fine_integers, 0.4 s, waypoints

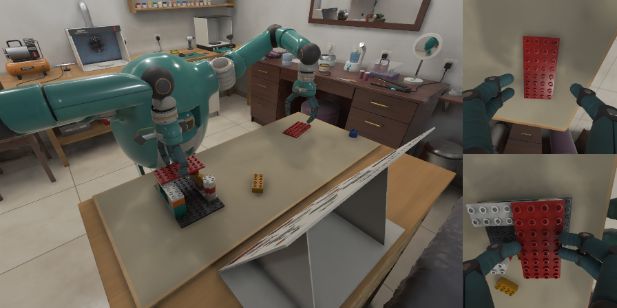R 381 -139 942, 3 1 -100, -100 5 -3, 49, tips 0 -34 131, 12 32 131, -12 32 131. L 356 424 921, 0 -1 -100, -98 -19 0, 83, tips 0 54 146, 12 -45 146, -12 -46 146. Base. Camera 886 -331 1334, -66 50 -56, 62 79 -2
38124,-13873,94160,-21395,22585,-237,4879,0,-3379,13120,1151,3214,13087,-1152,3206,13128,35576,42439,92149,24177,-19988,35,8251,0,5399,14584,1152,-4540,14618,-1152,-4585,14612,0,0,0

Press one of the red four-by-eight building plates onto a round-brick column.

38124,-13873,93860,-21395,22585,-237,3377,0,-2459,12759,1151,2526,12913,-1152,2614,13040,35564,42435,90647,24180,-19988,40,5857,0,3991,13831,1151,-3470,13378,-1151,-3415,13373,-8,21,0
